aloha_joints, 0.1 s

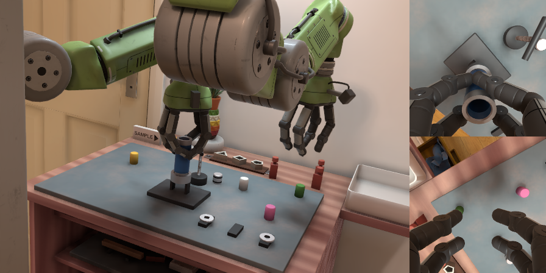R joints 3 10 51 48 54 -140 -102, 574 -222 150, 0 0 -100, -89 45 0, 33, tips 18 -25 147, 18 25 147, -18 25 147, -18 -25 147. L joints -28 -7 54 63 56 -142 -140, 457 -2 115, 0 -1 -100, 73 -69 1, 0, tips 22 1 141, 18 -11 145, -18 0 141, -18 8 144. Torso joints 814. Base. Camera -316 -377 429, 87 37 -31, 42 -90 10
[-0.483, -0.126, 0.950, 1.096, 0.970, -2.473, -2.451, 0.00, 0.022, 0.001, 0.141, 0.018, -0.011, 0.145, -0.018, 0.000, 0.141, -0.018, 0.008, 0.144, 0.051, 0.181, 0.881, 0.843, 0.951, -2.451, -1.775, 0.27, 0.018, -0.025, 0.147, 0.018, 0.025, 0.147, -0.018, 0.025, 0.147, -0.018, -0.025, 0.147, 0.814, 0.000, 0.000, 0.000]

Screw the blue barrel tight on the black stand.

[-0.481, -0.105, 0.901, 1.102, 0.955, -2.449, -2.541, 0.00, 0.018, -0.003, 0.139, 0.018, 0.012, 0.134, -0.018, 0.012, 0.134, -0.016, -0.011, 0.134, 0.051, 0.190, 0.875, 0.838, 0.949, -2.448, -1.778, 0.26, 0.018, -0.024, 0.146, 0.018, 0.025, 0.147, -0.018, 0.025, 0.147, -0.018, -0.024, 0.147, 0.814, 0.000, 0.000, 0.000]
